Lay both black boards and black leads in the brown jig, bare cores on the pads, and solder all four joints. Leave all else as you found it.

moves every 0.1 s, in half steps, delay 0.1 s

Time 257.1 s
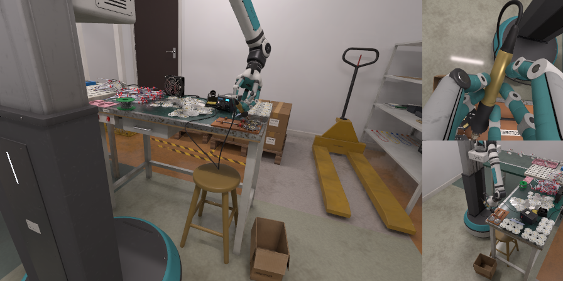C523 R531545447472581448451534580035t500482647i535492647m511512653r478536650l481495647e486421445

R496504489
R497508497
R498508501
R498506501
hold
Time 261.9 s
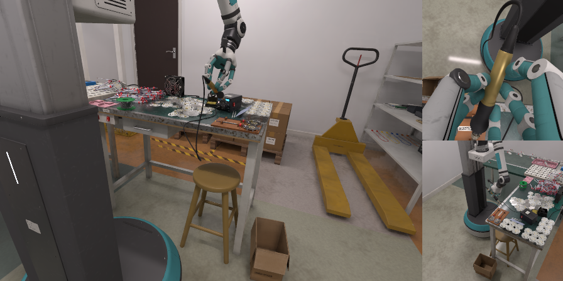C523 R501528451473582449452534581035t500482647i535492647m511512653r478536650l481495647e472394447

R395498534
R395498534
R396500536503502501500
R396500536
R395498534503504501500
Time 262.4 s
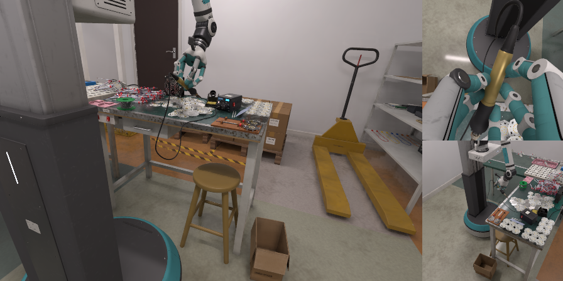C523 R472528461473582450454534582034t500482647i535492647m511512653r478536650l481495647e459387456

R395498534
R397498534
R398500536502502499500
R396500536502504499500
R396500536503504501500
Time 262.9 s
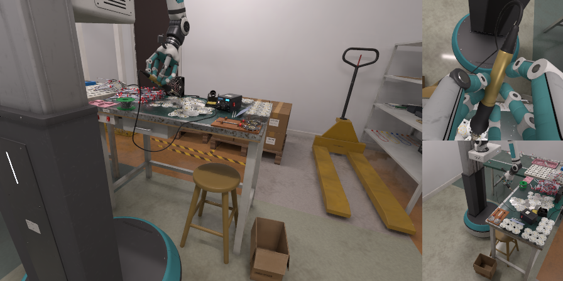C523 R443528471473583452456534583034t500482647i535492647m511512653r478536650l481495647e443383464

R398498536
R398498536503502501500
R398500536503504501500
R398500536
R398498536
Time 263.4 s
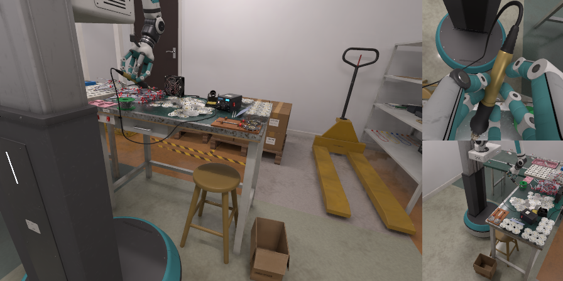C523 R414529481472584453458533584034t500483647i535492647m511512653r478536650l481495647e426382470

R396498536503502501500
R396498536503504501500
R398500536503504501500
R399500538
R400500535503502501500
